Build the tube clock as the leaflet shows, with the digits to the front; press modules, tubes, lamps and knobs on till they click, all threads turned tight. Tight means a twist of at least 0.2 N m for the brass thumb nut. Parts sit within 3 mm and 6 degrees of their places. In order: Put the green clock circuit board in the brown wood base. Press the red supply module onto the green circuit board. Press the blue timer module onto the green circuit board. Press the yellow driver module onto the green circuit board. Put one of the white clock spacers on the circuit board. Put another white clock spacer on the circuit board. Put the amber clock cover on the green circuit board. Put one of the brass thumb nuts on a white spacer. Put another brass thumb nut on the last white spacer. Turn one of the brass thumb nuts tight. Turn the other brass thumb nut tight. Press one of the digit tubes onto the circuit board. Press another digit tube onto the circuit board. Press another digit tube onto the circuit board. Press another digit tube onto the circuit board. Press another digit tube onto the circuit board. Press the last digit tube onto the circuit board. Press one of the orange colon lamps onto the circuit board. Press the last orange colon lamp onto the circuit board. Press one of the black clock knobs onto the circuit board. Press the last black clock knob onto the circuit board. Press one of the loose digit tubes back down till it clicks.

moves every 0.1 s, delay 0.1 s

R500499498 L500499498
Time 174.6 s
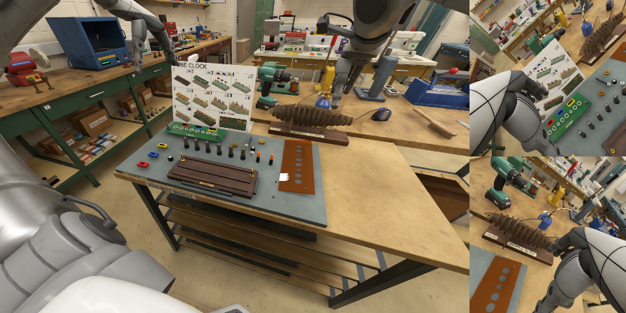C540 R570541368500600500550500587103t509490633i525612635m507613635r489613631e610511279 L446524382500600500450500413104t509510633i525388635m507387635r489387631e375525316 E530540

R500497498 L500497498
R500491498e499493502 L500491498e500490499
R501483498e499485502 L501483498e500482500
R501476498e499478501 L501475497e500475499
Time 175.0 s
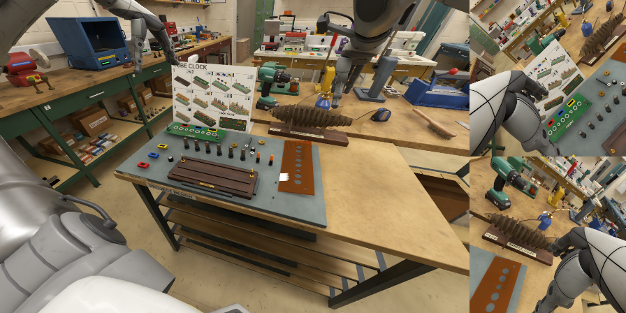C540 R570541368500600500550500587103t509490633i525612635m507613635r489613631e610512279 L445524381500600500450500413104t509510633i525388635m507387635r489387631e375525315 E530541

R501472498e497476501 L500471497e501470497
R500471498e497477502 L500472498e501470497
R500474498e498478502 L500475499e501473498
R500478499e499479502 L500477499e500476500
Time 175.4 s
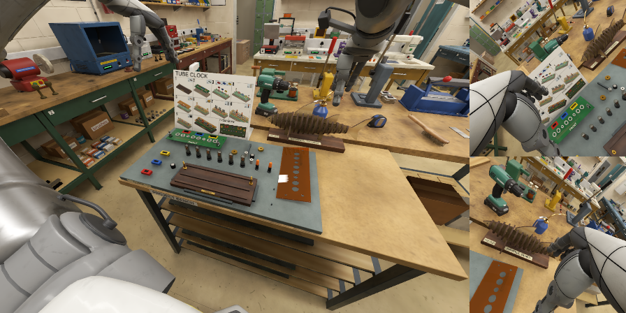C540 R570539368500600500550500587103t509490633i525612635m507613635r489613631e610511279 L446523381500600500450500413104t509510633i525388635m507387635r489387631e375524315 E530540

R501478499e499479502 L500477498e500476500
R500477498e499478502 L500476498e500476500
R500476498e499477501 L500476498e500475500
R500479498e500479502 L501480497e500479501
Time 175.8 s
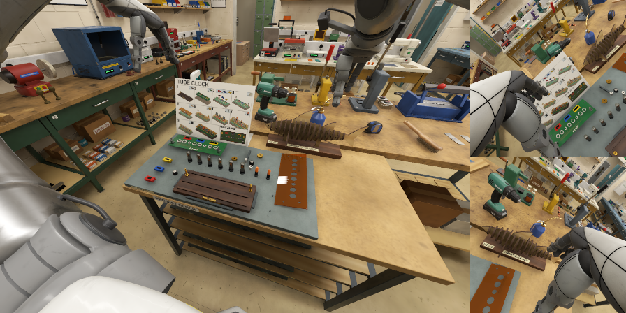C540 R570540368500600500550500587103t509490633i525612635m507613635r489613631e610512279 L445523381500600500450500413104t509510633i525388635m507387635r489387631e375524315 E530540

R501486498e500486502 L501487497e499486501
L500494498
hold
hold
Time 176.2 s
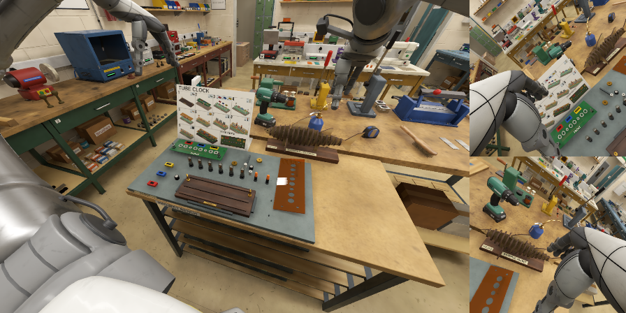C540 R570542368500600500550500587103t509490633i525612635m507613635r489613631e611511279 L446525381500600500450500413104t509510633i525388635m507387635r489387631e375525316 E530540

hold
hold
B500501502
B498504511
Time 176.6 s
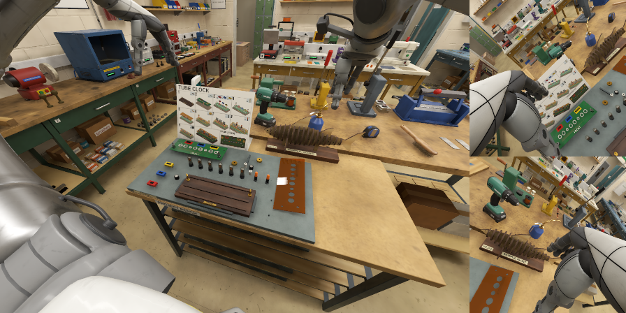C540 R570541368500600500550500587103t509490633i525612635m507613635r489613631e610511279 L445525381500600500450500413104t509510633i525388635m507387635r489387631e375525316 E530540

B495510526
B491516543
B488521556
B486524567
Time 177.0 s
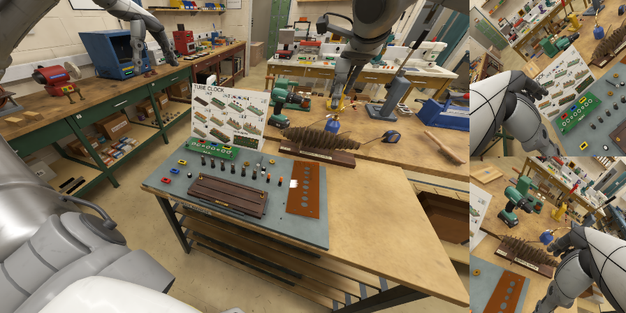C540 R570542368500600500550500587103t509490633i525612635m507613635r489613631e611511276 L445524381499600500450500413104t509510633i525388635m507387635r489387631e377525318 E530540

B485526572
B485526572
B486524568
B488521560
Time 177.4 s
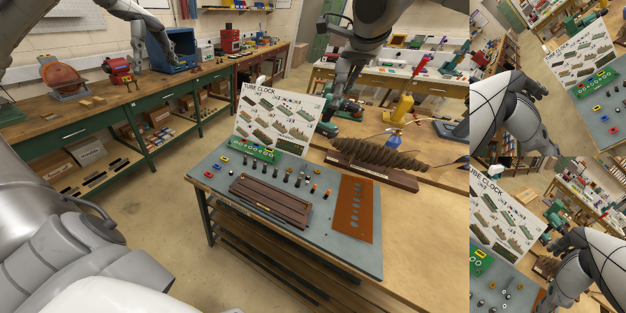C540 R570541368500600500550500587103t509490633i525612635m507613635r489613631e614511275 L445525381500600500450500413104t509510633i525388635m507387635r489387631e380525318 E530540

L503498497 B490517548
B493512533
B497506515
hold
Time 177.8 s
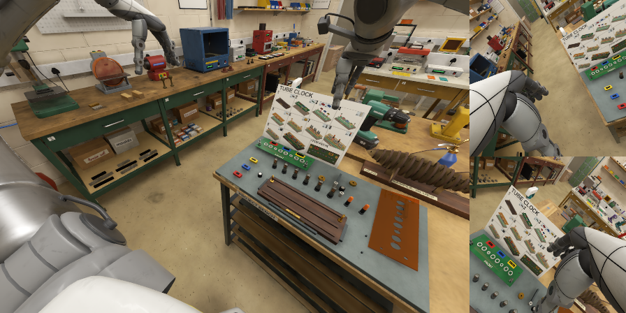C540 R571541368501600500550500587103t509490633i525612635m507613635r489613631e613511278 L446525381501600500450500413104t509510633i525388635m507387635r489387631e378524316 E530540

hold
hold
hold
hold
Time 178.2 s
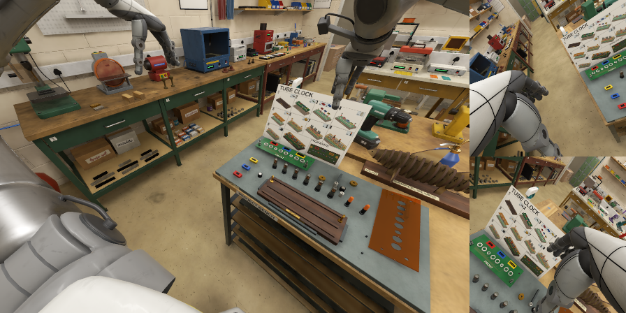C540 R570542368500600500550500587103t509490633i525612635m507613635r489613631e610511279 L446524381500600500450500413104t509510633i525388635m507387635r489387631e374524315 E530540

hold
hold
hold
hold
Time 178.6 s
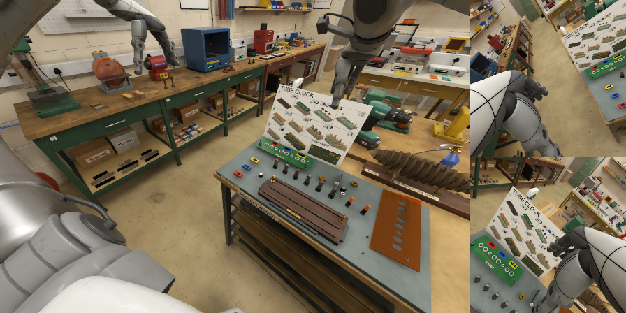C540 R570541368500600500550500587103t509490633i525612635m507613635r489613631e611511279 L446525381500600500450500413104t509510633i525388635m507387635r489387631e375525316 E530540

hold
E493502
E471508
E439517
